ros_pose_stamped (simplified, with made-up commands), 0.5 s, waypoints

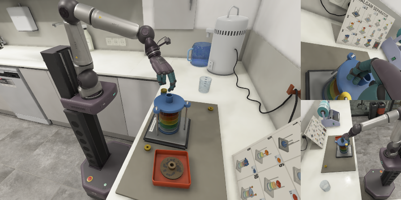R 541 -35 221, 2 -2 -100, 81 -58 3, 54, tips 15 13 124, 24 82 126, 7 81 126, -10 40 66, -21 39 60. Base. Camera 689 -626 567, -29 76 -57, 94 33 -5
pose: {position: {x: 0.5409, y: -0.0353, z: 0.2209}, orientation: {x: 0.889, y: 0.458, z: 0.004, w: 0.012}}
gripper: {position: 0.0537}
thumb: {thumb_x: 0.0146, thumb_y: 0.0128, thumb_z: 0.1242}
index: {index_x: 0.0239, index_y: 0.0818, index_z: 0.1256}
middle: {middle_x: 0.0066, middle_y: 0.0813, middle_z: 0.1255}
ring: {ring_x: -0.0100, ring_y: 0.0400, ring_z: 0.0661}
little: {little_x: -0.0211, little_y: 0.0387, little_z: 0.0597}
base: {forward: 0.0000, left: 0.0000, turn_left: 0.000}

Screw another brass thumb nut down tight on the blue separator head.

pose: {position: {x: 0.6618, y: 0.0426, z: 0.2341}, orientation: {x: 0.705, y: 0.710, z: 0.011, w: 0.010}}
gripper: {position: 0.0555}
thumb: {thumb_x: 0.0148, thumb_y: 0.0120, thumb_z: 0.1242}
index: {index_x: 0.0239, index_y: 0.0824, index_z: 0.1256}
middle: {middle_x: 0.0066, middle_y: 0.0818, middle_z: 0.1255}
ring: {ring_x: -0.0101, ring_y: 0.0406, ring_z: 0.0653}
little: {little_x: -0.0215, little_y: 0.0386, little_z: 0.0597}
base: {forward: 0.0001, left: 0.0000, turn_left: 0.000}
